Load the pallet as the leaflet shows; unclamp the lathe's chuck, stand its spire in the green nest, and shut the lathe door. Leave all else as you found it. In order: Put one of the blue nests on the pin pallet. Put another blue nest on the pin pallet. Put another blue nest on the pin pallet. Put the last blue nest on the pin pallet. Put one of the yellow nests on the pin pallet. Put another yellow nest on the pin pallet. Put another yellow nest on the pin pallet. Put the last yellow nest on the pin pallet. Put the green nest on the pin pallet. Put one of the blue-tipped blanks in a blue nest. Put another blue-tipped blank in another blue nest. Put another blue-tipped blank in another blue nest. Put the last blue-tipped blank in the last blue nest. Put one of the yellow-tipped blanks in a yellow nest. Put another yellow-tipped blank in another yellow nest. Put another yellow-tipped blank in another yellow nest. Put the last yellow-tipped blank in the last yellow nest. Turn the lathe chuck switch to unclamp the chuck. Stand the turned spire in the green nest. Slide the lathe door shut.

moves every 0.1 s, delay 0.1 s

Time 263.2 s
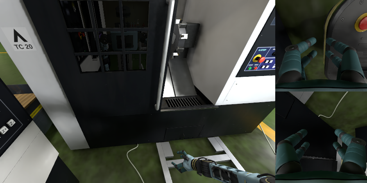C534 R571693350455570556443526422063t519460631i519540631m481540631r481460631e601597271 L443751238500600500600500500022t518519631i519481631m481481631r481519631e432622226 E500534

R524271593579464482500e539439497
R522285559574471480500e532447491
R518312530566478480500e525457487
R514348510555484483500e518468487
R509390500541489488500e511479490
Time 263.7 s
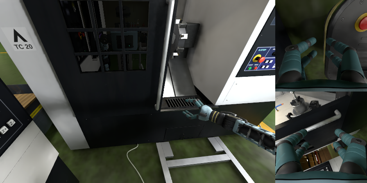C534 R579608382435516574490595471063t519460631i519540631m481540631r481460631e617572271 L443751238500600500600500500022t518519631i519481631m481481631r481519631e432622226 E500534

R506433497526494493500e506488494
R502466497
hold
hold
hold
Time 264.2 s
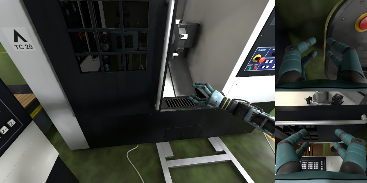C534 R581585382430501572500600499063t519460631i519540631m481540631r481460631e620566268 L443751238500600500600500500022t518519631i519481631m481481631r481519631e432622226 E500534

hold
hold
hold
hold
R498498498
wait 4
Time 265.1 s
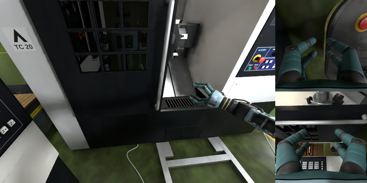C534 R581585381430500571500600500063t519460631i519540631m481540631r481460631e620566268 L443751238500600500600500500022t518519631i519481631m481481631r481519631e432622226 E500534

B501500500
B506500500
B513501500
B520502500
B527502500
B534502499
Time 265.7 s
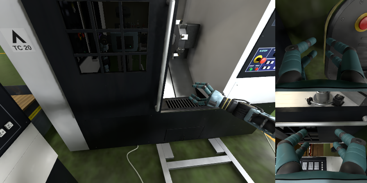C534 R581585382430500571500600500063t519460631i519540631m481540631r481460631e620567268 L443751239500600500600500500022t518519631i519481631m481481631r481519631e432622227 E500534

B541503499
B546504499
B552504500
B556504500
B561504499
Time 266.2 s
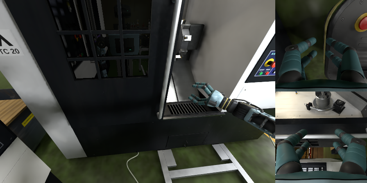C534 R581585382430500571500600500063t519460631i519540631m481540631r481460631e620567268 L443751239500600500600500500022t518519631i519481631m481481631r481519631e432622227 E500534

B564505499
B567505499
B569505500
B571505499
B572505499
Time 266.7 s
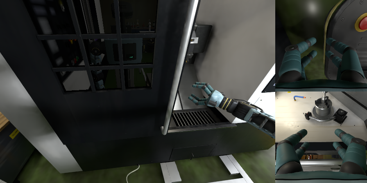C534 R581585382430500571500600500063t519460631i519540631m481540631r481460631e620567268 L443751239500600500600500500022t518519631i519481631m481481631r481519631e432622226 E500534

B571505499
B570505499
B568505499
B566505499
B562505500
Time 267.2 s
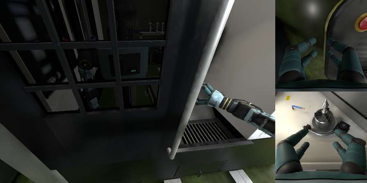C534 R581585381430500571500600500063t519460631i519540631m481540631r481460631e620566267 L443751238500600500600500500022t518519631i519481631m481481631r481519631e432622226 E500534

B558504500
B554504500
B549503499
B543503499
B536503499
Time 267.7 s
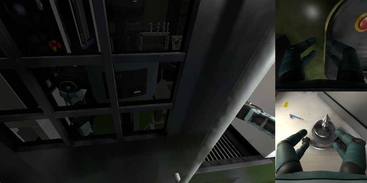C534 R581585381430500571500600500063t519460631i519540631m481540631r481460631e620566267 L443751238500600500600500500022t518519631i519481631m481481631r481519631e432622226 E500534

B530503500
B523502500
B516501500
B509500500
hold
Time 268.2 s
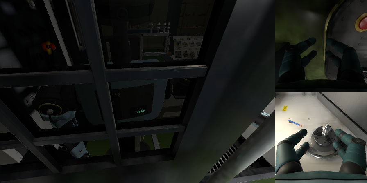C534 R581585381430500571500600500063t519460631i519540631m481540631r481460631e620566267 L443751238500600500600500500022t518519631i519481631m481481631r481519631e432622226 E500534

hold
hold
hold
hold
hold
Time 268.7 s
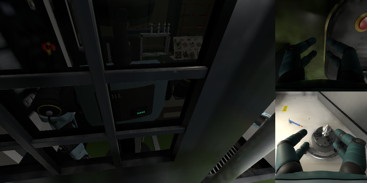C534 R581585381430500571500600500063t519460631i519540631m481540631r481460631e620566268 L443751239500600500600500500022t518519631i519481631m481481631r481519631e432622226 E500534

hold
R490501501500501500500t500501500
R480504503500502500500t500506500i500491499m500491499r500509499
R465507506500504501500t500503500i500497500m500497500r500503500
R456509508500505501500t500509500i500487499m500487499r500513499
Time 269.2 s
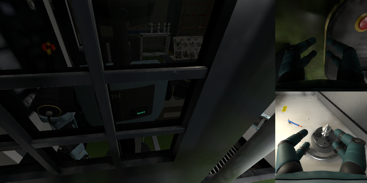C534 R578586382431500572499600500057t519463631i519536631m481536631r481464631e620567268 L443751238500600500600500500022t518519631i519481631m481481631r481519631e432622226 E500534

R448510510500506502500t500499500i500502500m500502500r500498500
R446512510500506502500
R445512511500507502500
R445512511500507502500
R449510514500506501500
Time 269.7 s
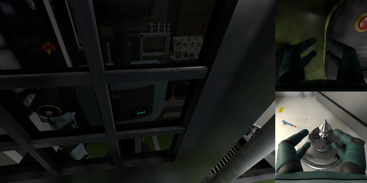C534 R558590387437498578497600500057t519463631i519536631m481536631r481464631e615574272 L443751238500600500600500500022t518519631i519481631m481481631r481519631e432622226 E500534

R454507517500505501500
R464504520
R473501519
R484500513
R493499507
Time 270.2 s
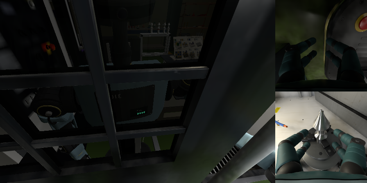C534 R542593394441497581496600500058t519463631i519537631m481537631r481463631e605583279 L443751238500600500600500500022t518519631i519481631m481481631r481519631e432622226 E500534

R498499502
hold
hold
R495499506500499501500
R490499513
R487499518499499501500
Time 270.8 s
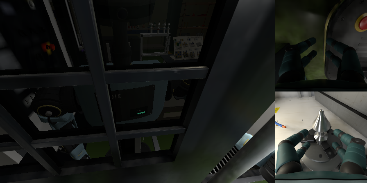C534 R541593396441497581495600500058t519463631i519537631m481537631r481463631e602583282 L443751238500600500600500500022t518519631i519481631m481481631r481519631e432622226 E500534

R486499519
R487498518
R488498515500500500500
R491498510
hold
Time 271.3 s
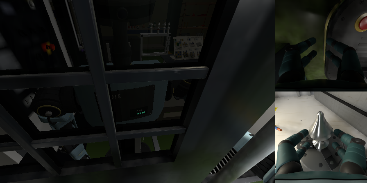C534 R536593403440497580494600499058t519463631i519537631m481537631r481463631e595581288 L443751238500600500600500500022t518519631i519481631m481481631r481519631e432622226 E500534

hold
hold
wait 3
R501499499
hold
hold
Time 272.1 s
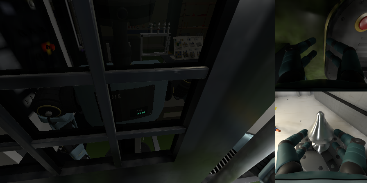C534 R534592405440497580494600499058t519463631i519537631m481537631r481463631e593581290 L443751238500600500600500500022t518519631i519481631m481481631r481519631e432622226 E500534

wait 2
Rt500505500i500495500m500495500r500505500
hold
Rt500505500i500495500m500495500r500505500
Rt500505500i500495500m500495500r500505500
Rt500505500i500495500m500495500r500505500
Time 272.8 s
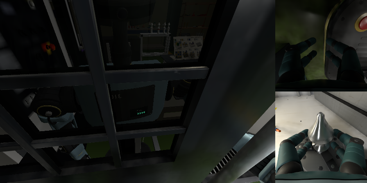C534 R535592405440497580494600499050t519467631i519533631m481533631r481467631e593581290 L443751238500600500600500500022t518519631i519481631m481481631r481519631e432622226 E500534

Rt500505500i500495500m500495500r500505500
Rt500505500i500495500m500495500r500505500
Rt500505500i500495500m500500501r500499500
Rt500505500i500495500m500501500r500499500
R499500499t500505500i500495500
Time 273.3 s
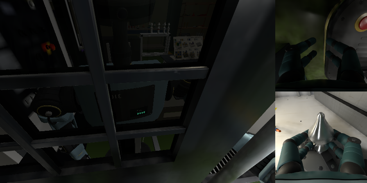C534 R535592405440497580494600499035t519475631i519526631m481528631r481471631e593581290 L443751238500600500600500500022t518519631i519481631m481481631r481519631e432622226 E500534

Rt500505500i500495500
Rt500499500i500495500
Rt500501500i500499500m500498500r500502500
Rt500511497i500485495m500482496r500518496
Rt500522491i500471487m500467488r500533488
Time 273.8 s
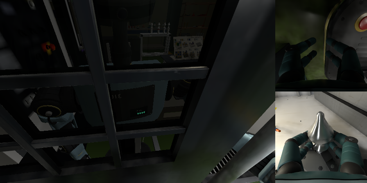C534 R534593405440497580494600499026t519479631i519521631m481529631r481470631e593581290 L443751238500600500600500500022t518519631i519481631m481481631r481519631e432622226 E500534

Ri500471486m500468487r500533487
Rt500516493i500476489m500472489r500530489
Rt501514494i500478489
Rt501516493i500474487m500469487r500533487
Rt501519491i500471484m500465483r500536483
Rt501521489i500468481m500462480r500539480
Rt501521490m500462481
Ri500469482r500538482
R501498500500500498500
R503496500500500497500
R509494500501501495500
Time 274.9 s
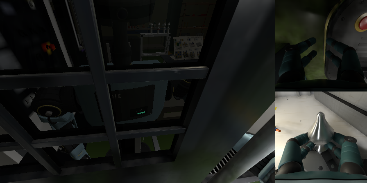C534 R534593405440497580494600499014t518485629i519515629m481525630r481474630e593581290 L443751238500600500600500500022t518519631i519481631m481481631r481519631e432622226 E500534

R515493501501501495500e509486501
R521494501
R527495502
R529496502t501520491r500539481
R531496503
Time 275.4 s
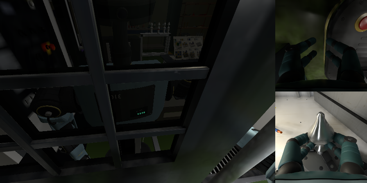C534 R540591405441500580500600500014t518485629i519515629m481525630r481474630e596576289 L443751238500600500600500500022t518519631i519481631m481481631r481519631e432622226 E500534

R530497503
R531497502500500500500
R531497502
R531498501
R531497498
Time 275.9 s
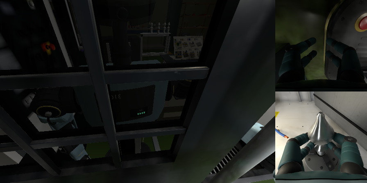C534 R553591407441500580500600500014t518485629i519515629m481525630r481475630e599573289 L443751238500600500600500500022t518519631i519481631m481481631r481519631e432622226 E500534

R532496494
R535495485
R537493476
R541492469
R543491466r500537482
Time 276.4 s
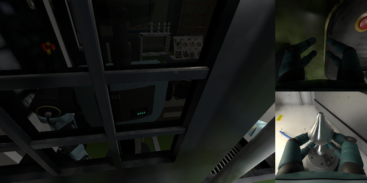C534 R567590404441501580500600500014t518485629i519515629m481525630r481475630e605571285 L443751238500600500600500500022t518519631i519481631m481481631r481519631e432622225 E500534

R544491465e530490470
R544491465e527488470
R541491467
R537492470
R530493476
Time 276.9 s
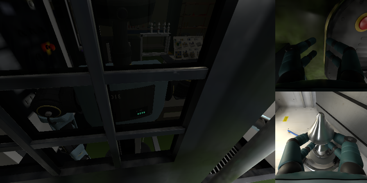C534 R584588391441501581501600500014t518485629i519515629m481525630r481476629e617568272 L443751238500600500600500500022t518519631i519481631m481481631r481519631e432622226 E500534

R522494482
R512495489
R505497494
hold
hold
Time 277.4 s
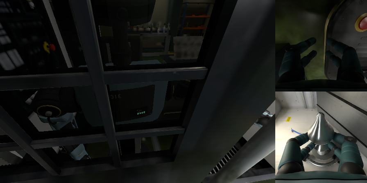C534 R593586384441501580501600500014t518485629i519515629m481525630r481476629e621566266 L443751238500600500600500500022t518519631i519481631m481481631r481519631e432622226 E500534

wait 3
R499497498
R498496498
hold
Rt501519491i499469483m499462480r499535483
hold
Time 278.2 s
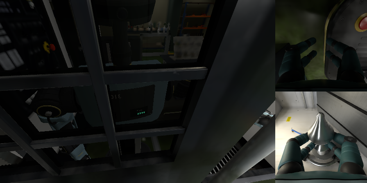C534 R593586384441501580501600500014t518485629i519515629m481525630r481476629e621566266 L443751238500600500600500500022t518519631i519481631m481481631r481519631e432622226 E500534

hold
B498500500
B493499500
B485498500
B477498500
B469497500
